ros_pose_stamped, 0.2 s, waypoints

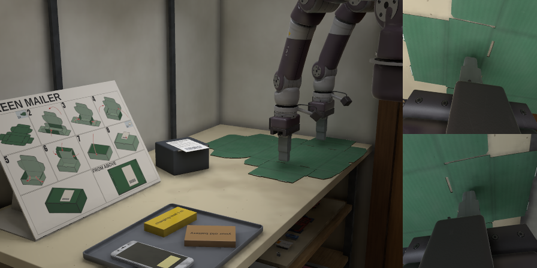R 488 -319 33, -1 0 -100, 10 -99 0, 0. L 455 -31 33, 0 1 -100, 10 -99 -1, 0. Base. Camera -278 1191 455, 63 -74 -24, -76 -65 0
right_pose: {position: {x: 0.4880, y: -0.3194, z: 0.0327}, orientation: {x: -0.999, y: -0.050, z: 0.005, w: 0.001}}
right_gripper: {position: 0.0000}
left_pose: {position: {x: 0.4554, y: -0.0309, z: 0.0329}, orientation: {x: -0.999, y: -0.050, z: 0.001, w: 0.003}}
left_gripper: {position: 0.0000}
base: {forward: 0.0000, left: 0.0000, turn_left: 0.000}

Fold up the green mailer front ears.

right_pose: {position: {x: 0.4879, y: -0.3192, z: 0.0213}, orientation: {x: -0.999, y: -0.044, z: 0.000, w: -0.001}}
left_pose: {position: {x: 0.4551, y: -0.0304, z: 0.0213}, orientation: {x: -0.999, y: -0.044, z: 0.003, w: 0.000}}
base: {forward: 0.0000, left: 0.0002, turn_left: -0.001}
